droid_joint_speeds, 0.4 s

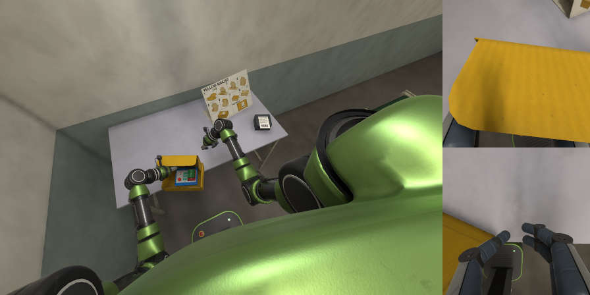R joints 1 8 92 41 -92 81, 556 -157 157, 22 2 -97, 12 -99 1, 19, tips 0 -19 146, 12 17 146, -12 17 146. L joints 0 -7 105 50 -84 57, 517 109 179, 55 -21 -81, -36 -93 -1, 29, tips 0 24 146, 12 -22 146, -12 -23 147. Torso joints 763. Base. Camera 95 -28 971, 45 -21 -87, -42 -91 0

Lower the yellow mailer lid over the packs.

[-0.32, -0.74, 0.81, -0.39, 0.08, -0.28, 0.85, 0.000, 0.000, 0.000, 0.000, 0.000, 0.000, 0.000, 0.000, 0.000, 0.00, 0.00, 0.00, 0.00, 0.00, 0.00, 0.76, 0.000, 0.000, 0.000, 0.000, -0.002, 0.000, 0.000, 0.000, 0.000, 0.000, 0.000, 0.000, 0.000]
